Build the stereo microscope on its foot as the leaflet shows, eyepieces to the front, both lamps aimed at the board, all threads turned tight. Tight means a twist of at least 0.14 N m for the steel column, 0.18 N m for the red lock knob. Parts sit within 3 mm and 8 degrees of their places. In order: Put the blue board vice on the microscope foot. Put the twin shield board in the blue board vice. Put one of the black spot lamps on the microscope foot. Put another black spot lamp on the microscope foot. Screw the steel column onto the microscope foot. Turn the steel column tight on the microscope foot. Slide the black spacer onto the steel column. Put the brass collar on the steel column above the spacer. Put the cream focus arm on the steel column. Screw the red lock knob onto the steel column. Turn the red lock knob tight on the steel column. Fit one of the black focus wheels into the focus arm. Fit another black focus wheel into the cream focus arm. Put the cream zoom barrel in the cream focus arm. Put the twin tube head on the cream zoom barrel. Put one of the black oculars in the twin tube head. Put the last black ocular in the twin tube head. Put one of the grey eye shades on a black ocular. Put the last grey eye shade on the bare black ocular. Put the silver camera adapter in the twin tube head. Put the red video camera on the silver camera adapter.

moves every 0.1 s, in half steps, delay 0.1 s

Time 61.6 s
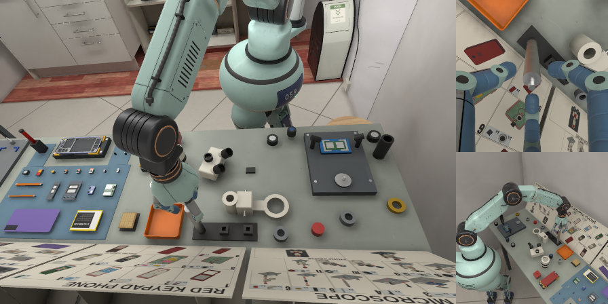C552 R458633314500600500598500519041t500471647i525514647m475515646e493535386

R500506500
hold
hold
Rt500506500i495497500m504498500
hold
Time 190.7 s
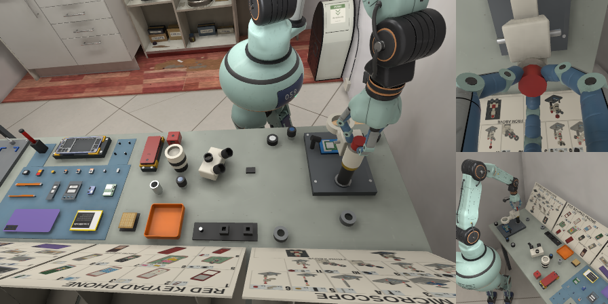C552 R560623344499600500571500429024t500481646i518509646m483511646e540508412

R498498500500618500500
R500498500500618500500
R500498500500616500500
R498498500500616500500
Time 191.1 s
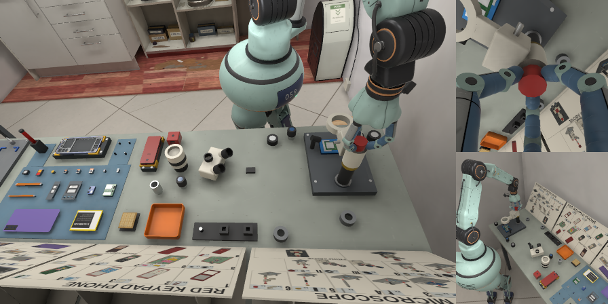C552 R560623344500600500490500401024t500481646i518510646m483511646e540508412

R498498500500618500500
R498498500498618500500
R498498500498614500500
R498498500500618500500
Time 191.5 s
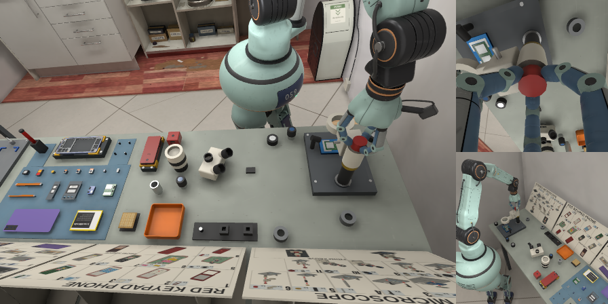C552 R560623344499600500417500445024t500481646i518510646m483511646e540508412

R498498500500618500500
R498498500498616500500
R498498500498614500500
R498498500500616500500
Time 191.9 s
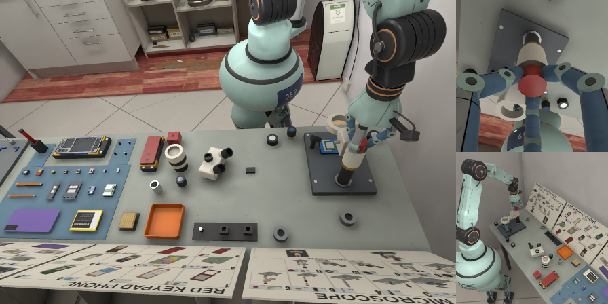C552 R560623344500600500405500530024t500481646i518510646m483511646e540509411

R498498500500606500500
R498498502500584500500
R498498502500556500500
R498498502500526500500
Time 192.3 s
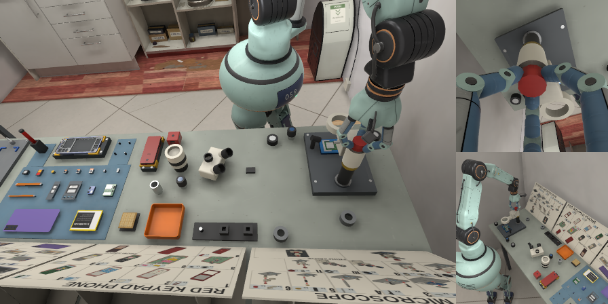C552 R560623344500600500448500586024t500481646i517510645m483511646e540509411

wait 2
Rt500525486i468484477m531479477
Rt500509496i488494494m512492494
Rt500499500i501500500m499500500
Rt500497500i502502500m498501500
Rt500496500i504503500m496502500
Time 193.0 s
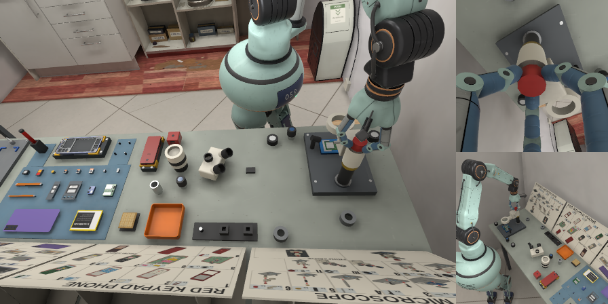C552 R560623344500600500454500589026t500479646i519510646m482511647e540508412

Rt500493500i507505500m493504500
Rt500493500i506504501
Rt500496500
Ri501501500m499501500
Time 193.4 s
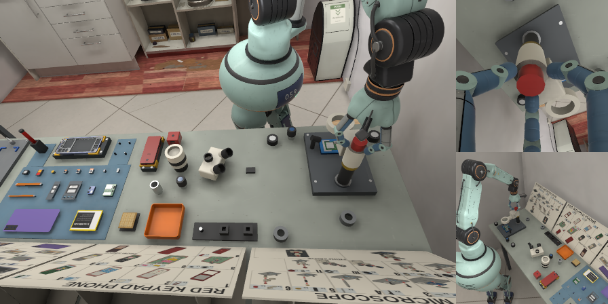C552 R559623344500600500454500589041t500471646i525514646m475514647e540508412

hold
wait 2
R500500500500494500500
R500500500500468500500
R500500500500438500500
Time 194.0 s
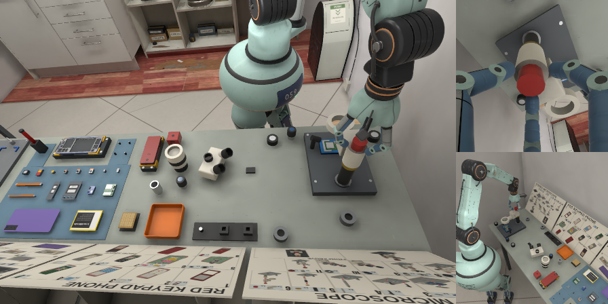C552 R559623344500600500452500588044t500470646i526515646m474515647e540508412

R500500500500414500500
R500500500500400500500
R500500500500396500500
R500500500500394500500
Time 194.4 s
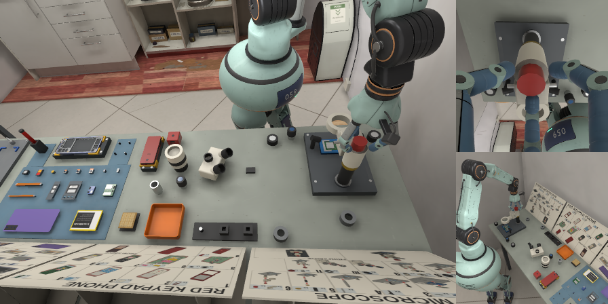C552 R559623344500600500411500545044t500470646i526515646m474515647e540508412

R500500500500392500500
R500500500500392500500
R500500500500390500500
R500500500500392500500
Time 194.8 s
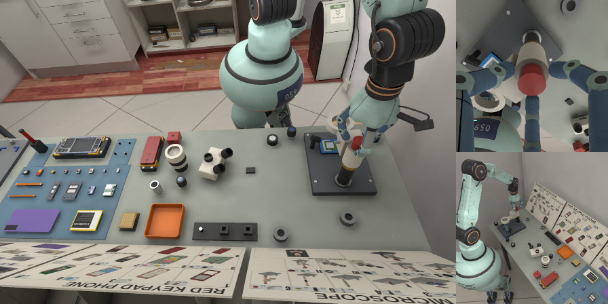C552 R559623344500600500406500466044t500470646i526515646m474515647e540508412

R500500498500392500500
R500500498500390500500
R500500500500392500500
R500500500500392500500
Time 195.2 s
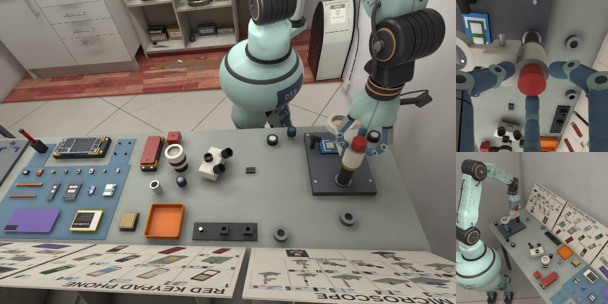C552 R559623344500600500461500408044t500470646i526515646m474515647e540508412

R500500500500392500500
R500500500500392500500
R500500500500392502500
R500500500500392502500
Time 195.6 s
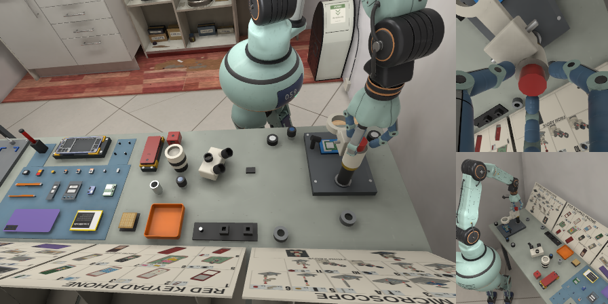C552 R559623344500600500542500409044t500470646i526515646m474515647e540508412

R500500500502392500500
R500500500502394500500
R500500500500390500500
R500500500500392500500
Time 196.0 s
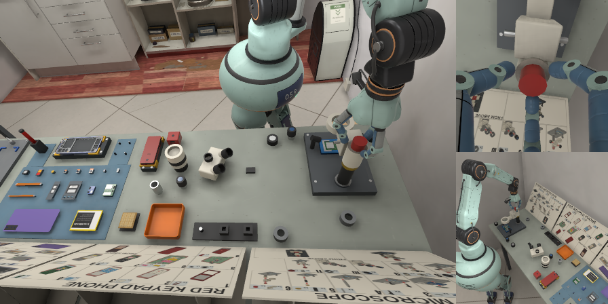C552 R559623344500600500595500469044t500470646i526515646m474515647e540509411

R500500500500392500500
R500500500500392500500
R500500500500392500500
R500500500500392500500
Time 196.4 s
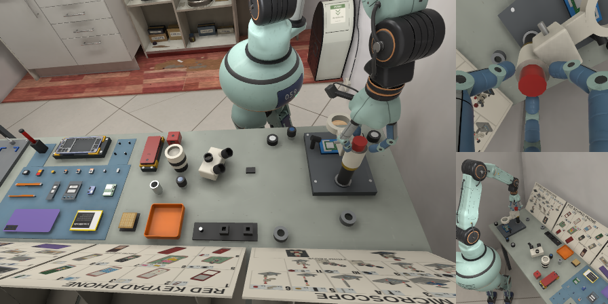C552 R559623344500600500587500549044t500470646i526515646m474515647e540509411

R500500500500392500500
R500500500500396500500
R500500500500410500500
R500500500498430500500
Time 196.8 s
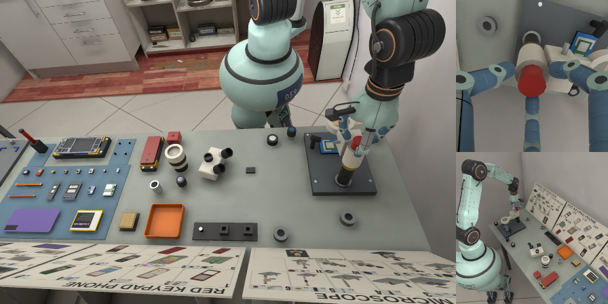C552 R559623344500600501525499597044t500470646i526515646m474515647e540509411

R500500500498462500500
R500500502500488500500
hold
hold
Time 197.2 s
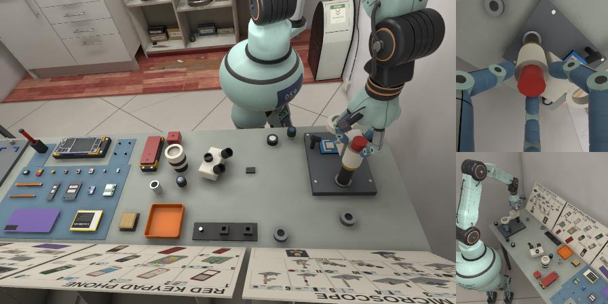C552 R560623344500600500492500600044t500470646i526515646m474515647e540508412

Rt500505500i497498500m505497500
hold
Rt500504500i497498500m505497500
Rt500504500i497498500m505497500
Rt500504500i497498500m505497500
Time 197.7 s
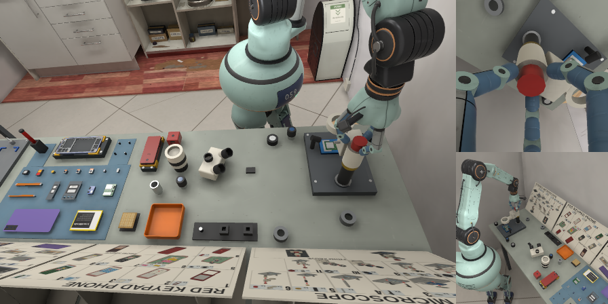C552 R560623344500600500492500600035t500475646i523513646m479513647e540508412

Rt500504500i497498500m505497499
Rt500499500i496498500m500499499
Rt500499500i496498500
Rt500501499i501500500m502498499
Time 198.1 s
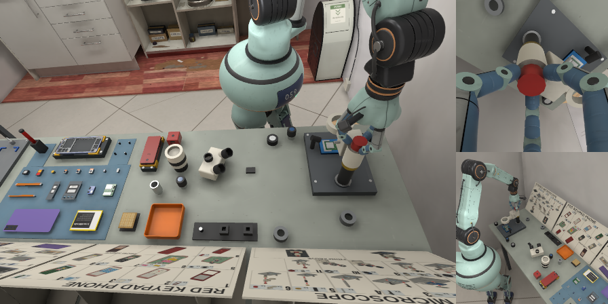C552 R560623344500600500492500600030t500476647i519511647m480512647e540508412

Rt500515494i485491492m518489491
Rt500525488i473484482m530483481
Rt500522489i475485484m528484482
Rt500524487i472484480m531481478
Rt500524487
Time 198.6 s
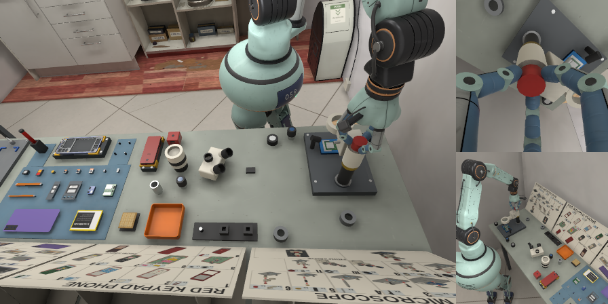C552 R560623344500600500492500600025t500479646i517510645m483511646e540508412

Rm530481478
Ri473484481
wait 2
R500500500500506500500
R500500500500532500500
R498498500500564500500
R498498500500588500500
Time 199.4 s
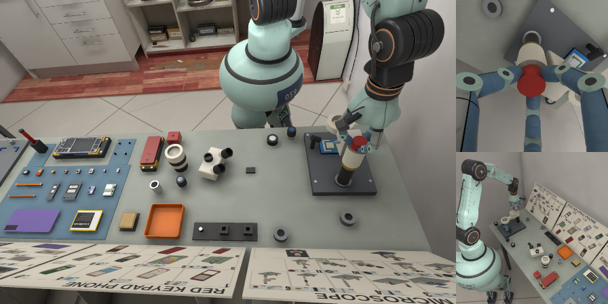C552 R560623344500600500503500600025t500479646i518510645m483512646e540508412

R498500500500604500500t500525486i470484479m531479476
R498500500500612500500t500528484i466483475m534477472
R498498500500612500500t500531481i464481471m537475468
R498498500500614500500t500532479i463480468m538474465
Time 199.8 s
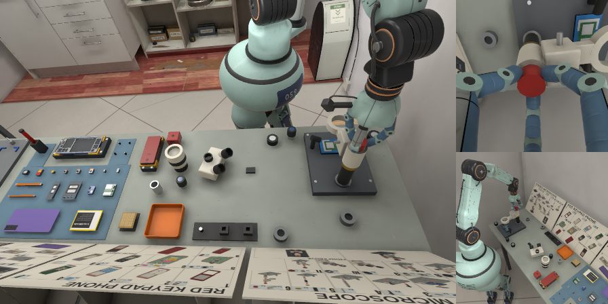C552 R560623344500600500570500572024t500479646i517510645m483512646e540508412

R498500500500614500500t500532480
R498498500500612500500i462479468
R498498500500612500500
R498498500500614500500
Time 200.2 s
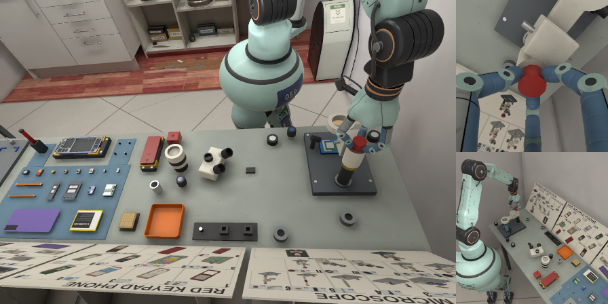C552 R560623344500600500600500494024t500480645i517510645m483511646e540508412

R498498500500614500500
R498498500500612500500
R498498500500612500500
R498498500500614498500
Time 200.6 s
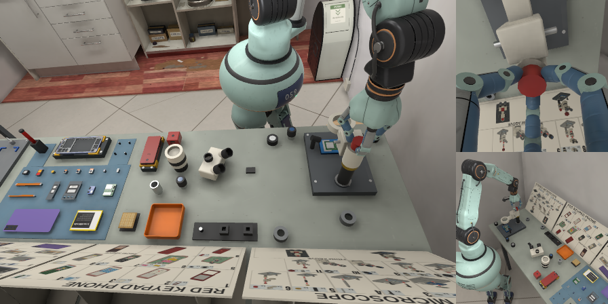C552 R560623344499600500561500421024t500480645i517510645m483511646e540508412

R498498500500612498500
R498498500500614500500
R498498500500612500500i461481468
R500498500500614500500
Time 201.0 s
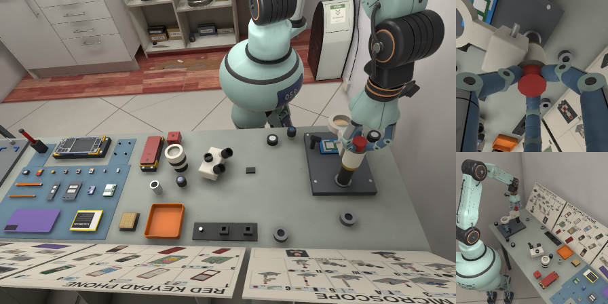C552 R560623344500600500480500402024t500480645i518509645m484511646e540509411

R500498500500608500500
R498498500500592500500
R498498500500570500500t501527484i465485475m532476472
R500498500500542500500t501524487i468487479m529477476
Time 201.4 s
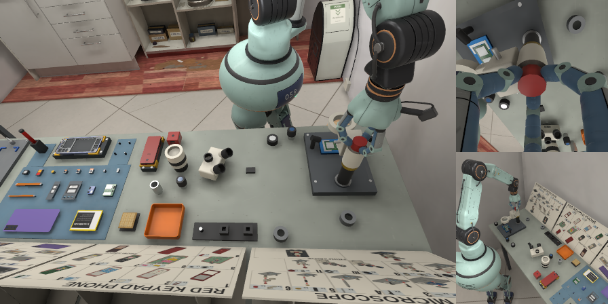C552 R560623344500600500416500446024t500480645i518509645m484511646e540509411

Rt501527485i465485475m532476472
Rt501530481i462483470m535474467
Rt501532480i460483468m537473465
Rt501532480
Rt501532480
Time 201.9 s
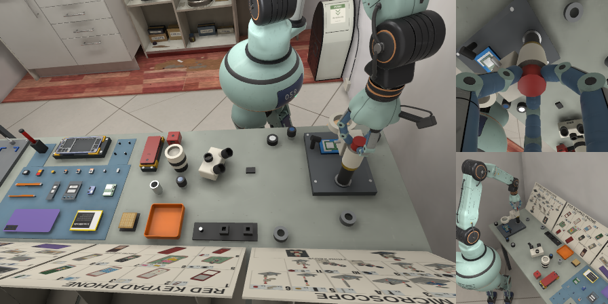C552 R560623344500600501408500462024t500480645i518509645m484511646e540509411

Rt501531480
hold
R500496500
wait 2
Rt500517492i477490487m521484486
Rt500499500i499500500m501500500
Rt500498500i501501500m498501500
Rt500496500i503502500m497501500
Rt500494500i505504500m493503500
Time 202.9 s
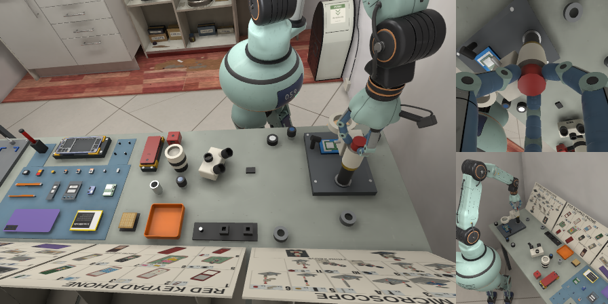C552 R560623344500600500408500462029t500477646i520510646m482513647e540509411

Rt500493500i506505500m492503499
Rt500496501m494502500
Rm497500500
hold
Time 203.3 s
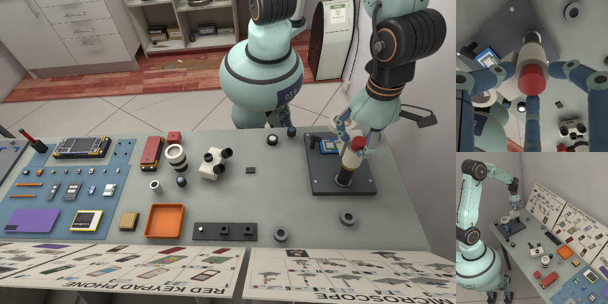C552 R560623344500600500408500462044t500470647i526515646m474516646e540509411

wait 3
R500500500500486500500
R500500500500462500500
R500500500500438500500i500500501
R500500500500422500500
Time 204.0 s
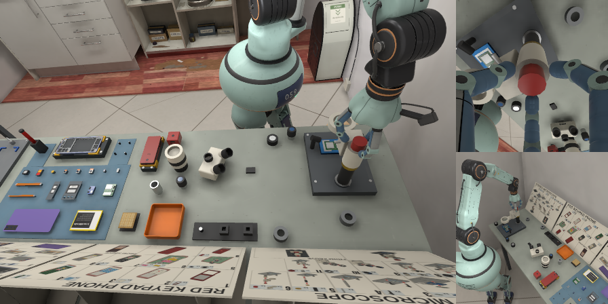C552 R560623344500600500413500450044t500470647i526515646m474515646e540509411

R500500500500414500500
R500500500500412500500
R500500500500410500500
R500500500500412500500
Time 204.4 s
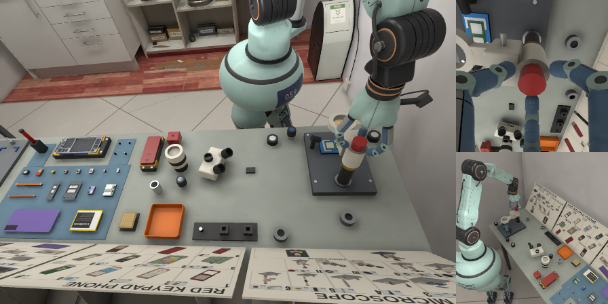C552 R560623344500600500460500409044t500470647i527515647m474515646e540508412

R500500500500420500500
R500500500500434500500
R500500500500456500500
hold
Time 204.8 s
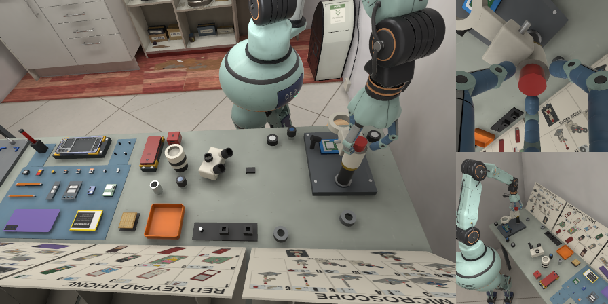C552 R560623344500600500518500402044t500470647i526515647m474515646e540508412

R500500500500496500500
hold
hold
Rt500506500i495497500m504498501
hold
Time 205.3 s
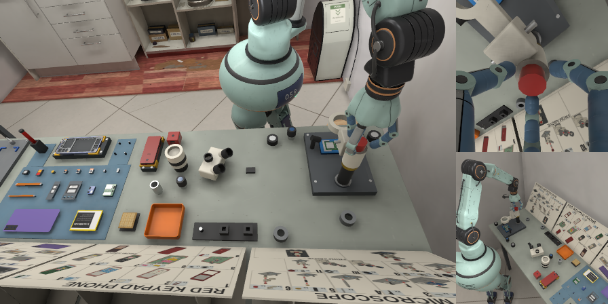C552 R560623344500600500527500404044t500470647i526515647m474515646e540508412

Rt500506500i495497500m504497500
Rt500506500i495497500m505497500
Rt500506500i495497500m505497500
Rt500501500i495497500m505497500
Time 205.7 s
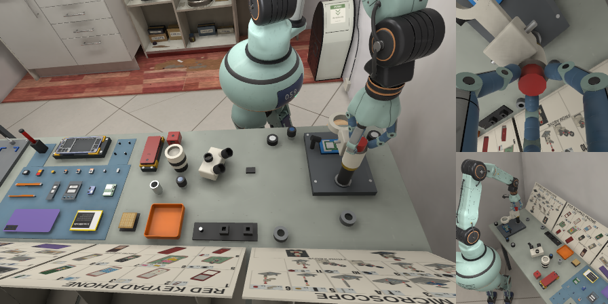C552 R560623344500600500526500404031t500478647i521512647m479512647e540508412

Rt500500499i499499499
Rt500515493i482490490m517490490
Rt500529484i468482477m531482477
Rt500536476i459477464m540477464
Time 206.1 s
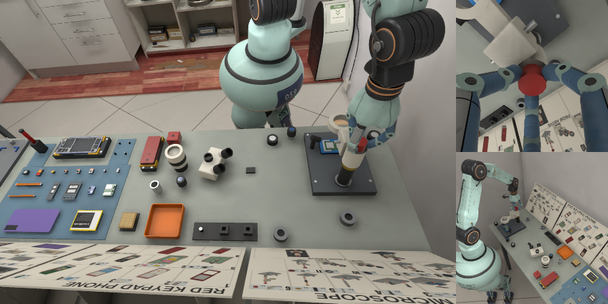C552 R560623344500600500526500404025t500480647i518510647m482510647e540508412

Rt500535477
Rm539477466
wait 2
R500496498500516500500
R500494498500530500500
R500494500500534500500
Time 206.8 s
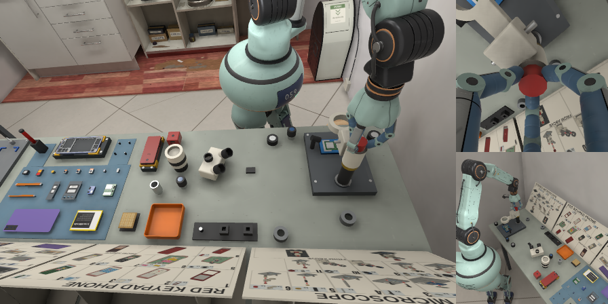C552 R560623344500600500522500402024t500481646i518510646m483511646e540508412

R500492500500536500500
R500492500500536500500i459479465m536475466
R500492500500536500500
R500492500500536500500
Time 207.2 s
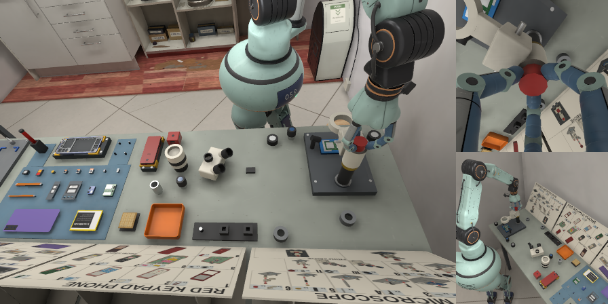C552 R559623344500600500496500400024t500481646i519509646m485512646e540508412

R500492500500536500500
R500492500500536500500
R500492498498536500500
R500492498498536500500i458481465m535473466
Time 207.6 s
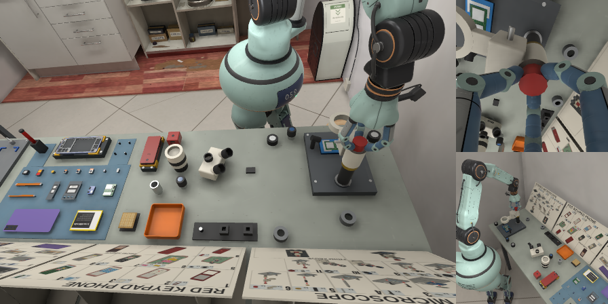C552 R559623344500600501470501405024t500481646i520508646m485512646e540508411

R500492500500536500500
R500492498500536500500
R500492498500536500500
R500492498500536500500
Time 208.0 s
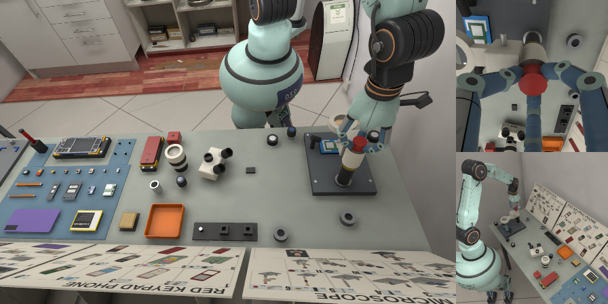C552 R559623344500600500446500416024t500481646i520508646m485512646e540508412

R500492498500536500500t501534478i457482465m534472466
R500492498498536500500
R500492498498538500500
R500492498500536500500
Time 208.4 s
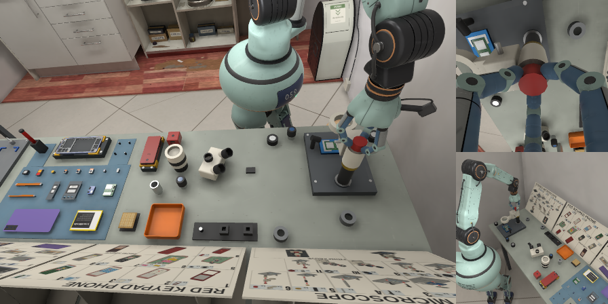C552 R560623344500600500426500433024t500481646i520508646m485512646e540508412

R500492498500536500500t501534478i456483465m533471466
R500492498500538500500
R500492498500538500500
R498492498498538500500
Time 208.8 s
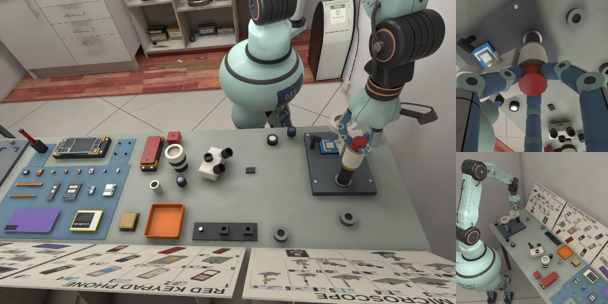C552 R560623344500600501411500454024t500481646i520508646m485512646e540509411

R498492498498538500500
R498492498500538500500t501534478i455484464m532470466
R498492498500538500500
R498492498500538500500
